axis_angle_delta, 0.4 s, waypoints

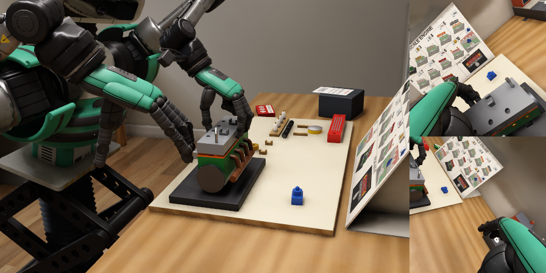R 459 -398 1027, 0 1 -100, 87 50 1, 96, tips 15 -12 123, 21 106 124, 4 106 125, -13 107 122, -28 104 102. L 454 -35 940, -1 1 -100, -100 0 1, 50, tips 16 -14 124, 24 -79 125, 6 -79 126, -10 -43 55, -22 -42 51. Base. Camera 759 -907 1256, -35 87 -34, 93 36 -6

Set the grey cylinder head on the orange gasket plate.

right position: 0.0 0.0 0.1; rotation: -0.22 0.39 -0.89 0.1; thumb: 0.0 0.0 0.0
left position: 0.0 -0.1 -0.4; rotation: -0.47 -0.58 0.67 0.3; gripper: 3.5; thumb: 0.1 -2.8 -0.6; index: -0.2 1.4 -0.3; middle: 0.0 1.5 -0.5; ring: 0.0 0.0 0.0; little: 0.1 0.0 0.0
base: 0.0 0.0 0.0
